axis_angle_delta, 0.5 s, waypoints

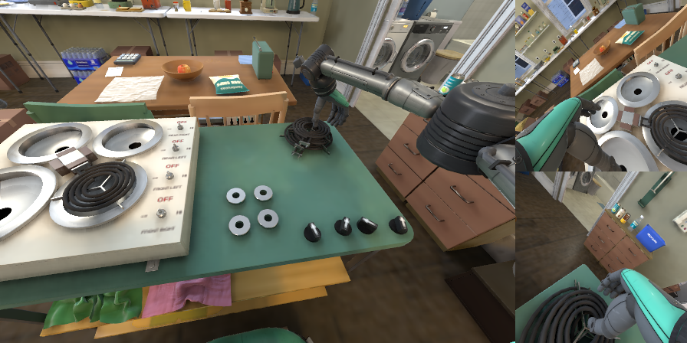R 706 -348 856, -1 0 -100, 26 -97 0, 50, tips 15 14 125, 21 79 126, 4 79 125, -12 80 122, -27 81 109. L 517 380 1024, 0 0 -100, -100 0 0, 96, tips 15 12 123, 21 -106 124, 4 -106 125, -13 -107 122, -28 -104 102. Base. Head -10 33. Camera 192 -15 1195, 67 -14 -73, -17 -98 4

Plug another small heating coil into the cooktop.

right position: 0.0 0.0 -0.9; rotation: 0.18 0.49 0.85 0.9; gripper: 4.4; thumb: 0.0 0.4 0.0; index: 0.0 -0.4 0.0; middle: 0.0 -0.4 0.0; ring: 0.0 -0.4 0.0; little: 0.0 -0.3 0.0
left position: 0.0 0.0 0.0; rotation: 0.00 -1.00 -0.04 0.6
base: 0.0 0.0 0.0
